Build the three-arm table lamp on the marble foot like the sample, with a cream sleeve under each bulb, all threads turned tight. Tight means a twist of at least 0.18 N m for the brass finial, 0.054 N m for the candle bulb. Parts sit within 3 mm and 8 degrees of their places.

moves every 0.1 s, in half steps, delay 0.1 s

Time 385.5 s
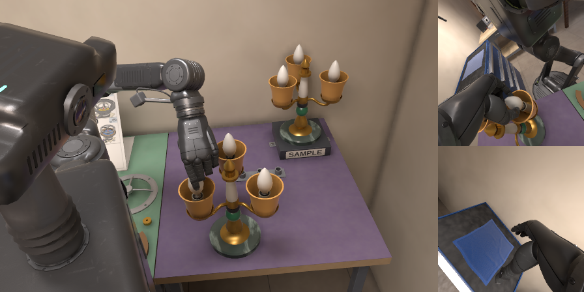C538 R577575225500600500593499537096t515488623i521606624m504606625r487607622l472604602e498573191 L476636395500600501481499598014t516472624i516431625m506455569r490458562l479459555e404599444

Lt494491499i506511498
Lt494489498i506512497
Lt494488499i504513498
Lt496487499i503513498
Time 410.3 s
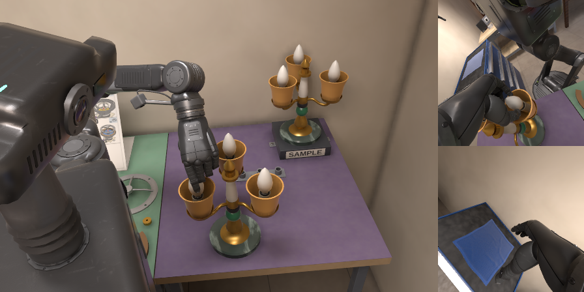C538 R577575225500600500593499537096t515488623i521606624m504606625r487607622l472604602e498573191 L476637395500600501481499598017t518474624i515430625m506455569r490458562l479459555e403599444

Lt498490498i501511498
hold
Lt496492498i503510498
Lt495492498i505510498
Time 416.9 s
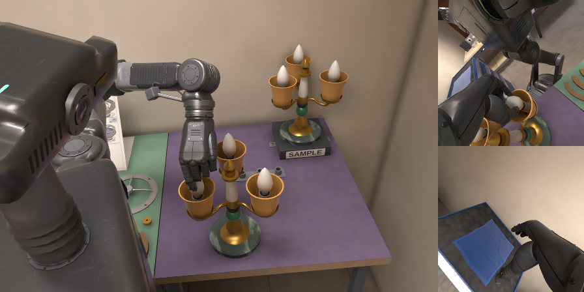C538 R577575225500600500593499537096t515488623i521606624m504606625r487607622l472604602e498573191 L476637395500600500513500599011t516470624i515432625m507455563r490457556l478458551e413600447

hold
L498500500500498500500t497489497
hold
L500500500500496500500
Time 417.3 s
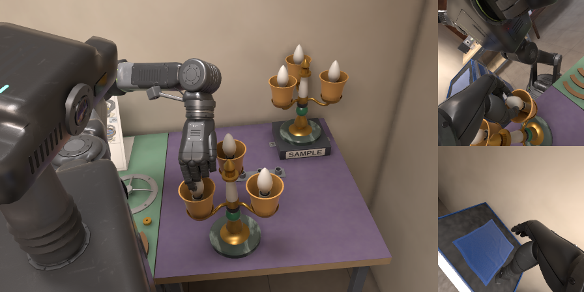C538 R577575225500600500593499537096t515488623i521606624m504606625r487607622l472604602e498573191 L476637395500600500513500599012t516470624i515432625m507455563r490457556l478458551e413600447

L502500500500496500500
L500500500500494500500
L500500498
L502500498500496500500
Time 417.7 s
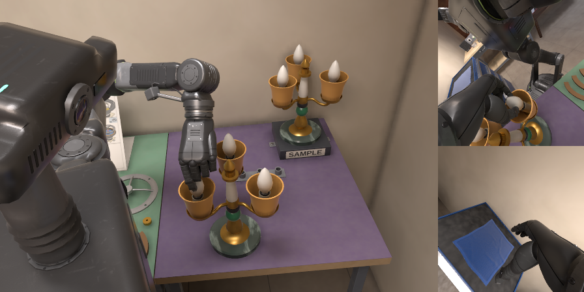C538 R577575225500600500593499537096t515488623i521606624m504606625r487607622l472604602e498573191 L476637395500600500509500600012t515470624i515432625m507455563r490457556l478458551e412600447

L502502498500496500500
L502502498498496500500
L502500498498496500500t497488497
L502500498500496502500
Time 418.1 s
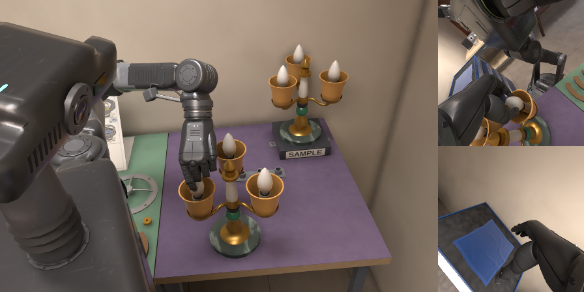C538 R577575225500600500593499537096t515488623i521606624m504606625r487607622l472604602e498573191 L476637394500600500507500600012t515471624i515433625m507455563r490457556l478458551e411600447

L502500498500494502500
hold
L504502496500496500500
hold
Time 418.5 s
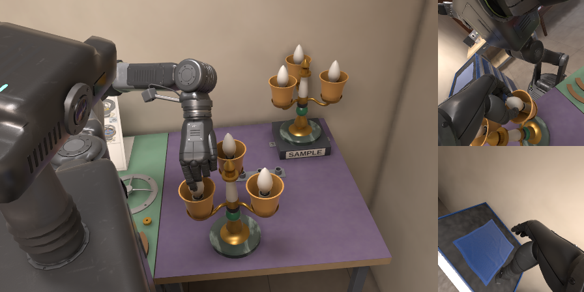C538 R577575225500600500593499537096t515488623i521606624m504606625r487607622l472604602e498573191 L476637394500600500503500600012t514471624i515434625m507455563r490457556l478458551e411600447

hold
hold
L504500498498500500500
hold
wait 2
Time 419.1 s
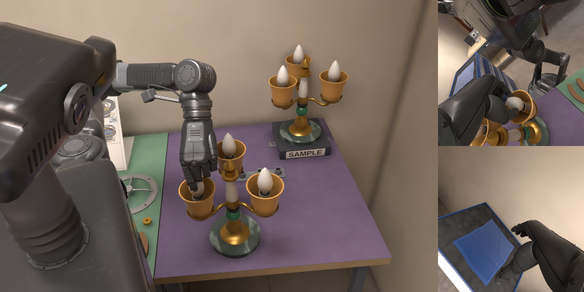C538 R577575225500600500593499537096t515488623i521606624m504606625r487607622l472604602e498573191 L476637394500600500502500600012t514472624i515434624m507455563r490457556l478458551e411600446

hold
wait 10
L504502498500498500500
hold
hold
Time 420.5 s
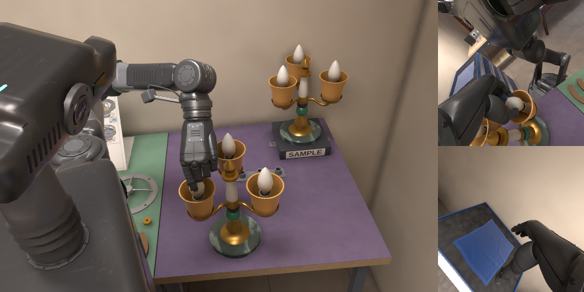C538 R577575225501600500593499537096t515488623i521606624m504606625r487607622l472604602e498573191 L476637394500600500501500600012t514472624i515434624m507455563r490457556l478458551e411600446

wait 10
L504500498
hold
hold
hold
Lt499486496i502509498
hold
hold
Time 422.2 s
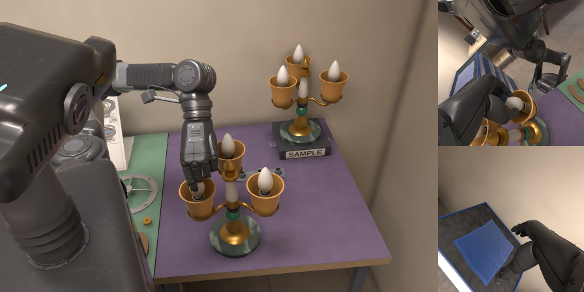C538 R577575225500600500593499537096t515488623i521606624m504606625r487607622l472604602e498573191 L476637394500600500501500600012t514471624i516433625m507455563r490457556l478458551e411600447

L504502498498498500500
hold
hold
hold
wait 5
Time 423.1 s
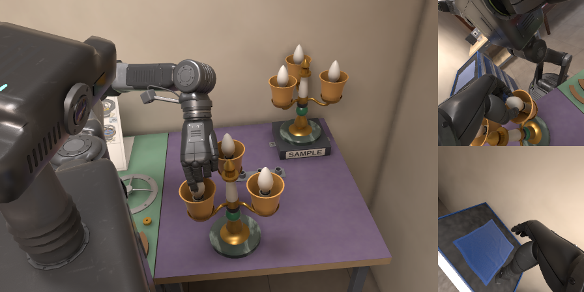C538 R577575225500600500593499537096t515488623i521606624m504606625r487607622l472604602e498573191 L476637394500600500500500600012t514471624i516433625m507455563r490457556l478458551e410600446

hold
hold
hold
hold
L504500498500498500500
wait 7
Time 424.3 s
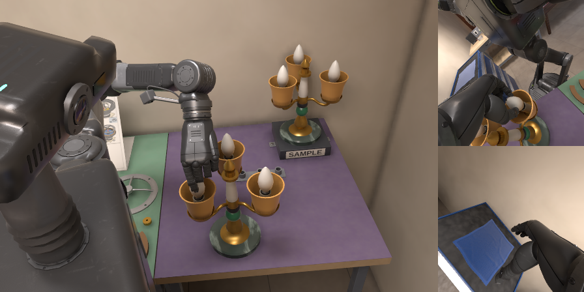C538 R577575225500600500593499537096t515488623i521606624m504606625r487607622l472604602e498573191 L476637393500600500499500600012t514471624i516433625m507455563r490457556l478458551e410600446

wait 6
L504502498t499493498i500505499
Lt500501500i500501500
Li500499500
Lt500501500i500498500
Lt500501500i500497500
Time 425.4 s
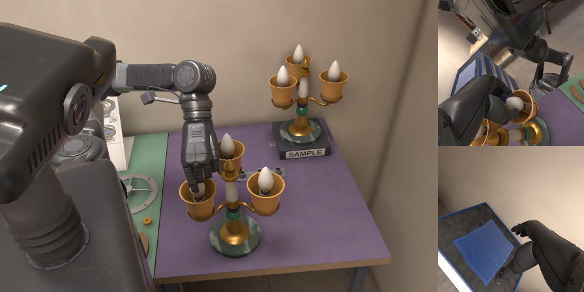C538 R577575225500600500593499537096t515488623i521606624m504606625r487607622l472604602e498573191 L477637393500600500499500600015t515474625i515432625m507455563r490457556l478458551e411600446

L502498502t500502500i500497500
L500482502t500510499i500491500m500501504r500502504l501502502
L500460502t500512499m500501506r500501503l500501502
L502436502t501508500m500500506r500502507l500501504
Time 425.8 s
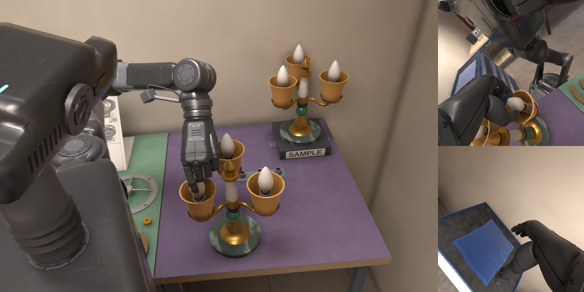C538 R577575225500600500593499537096t515488623i521606624m504606625r487607622l472604602e498573191 L477634393500600500499500600027t514482624i515424625m507456566r490458558l478459552e411599447

L502422502500498500500m500500506r500500504l500501503
L502416502t500499500m500500505r500500504l501503504
L502420502t500499500m500501504r500500502l501502503
L502436502r500500502l501501503
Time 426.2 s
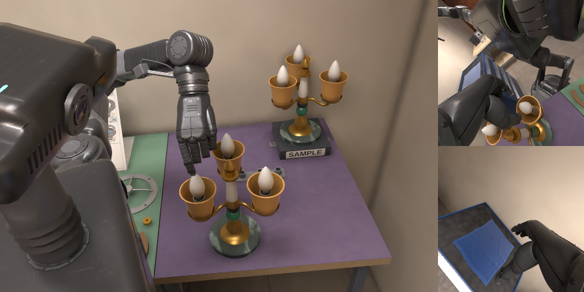C538 R577575225500600500593499537096t515488623i521606624m504606625r487607622l472604602e498573191 L477618393500600500498500600030t515484624i515422625m507456573r490459563l479462557e416598448

L502456502r500500502
L502478502
Lr500501501l500499501
hold
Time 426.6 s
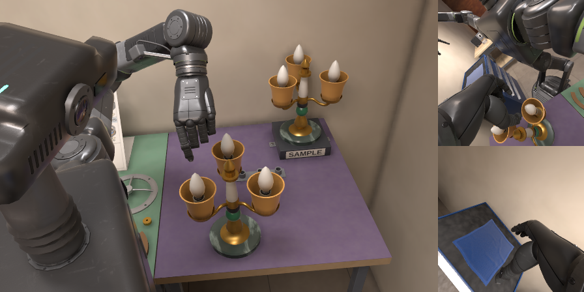C538 R577575225500600500593499537096t515488623i521606624m504606625r487607622l472604602e498573191 L477612393500600500498500600030t515484624i515422625m507457574r490459565l479461559e418596448

hold
hold
hold
hold
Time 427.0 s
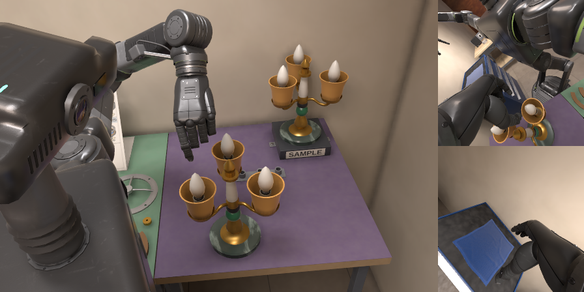C538 R577575225500600500593499537096t515488623i521606624m504606625r487607622l472604602e498573191 L477612393500600500498500600030t515484624i515422625m507457574r490460566l479461559e418596448

hold
hold
hold
hold
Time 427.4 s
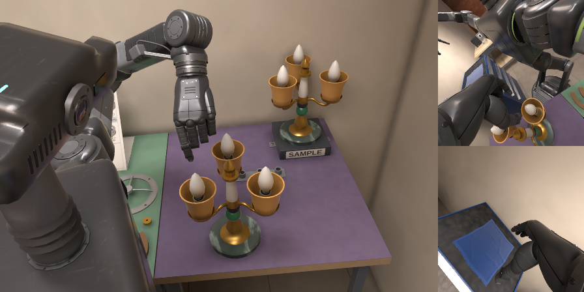C538 R577575225500600500593499537096t515488623i521606624m504606625r487607622l472604602e498573191 L477612393500600500499500600030t515484624i515422625m507457574r490460566l479461559e418597448

done
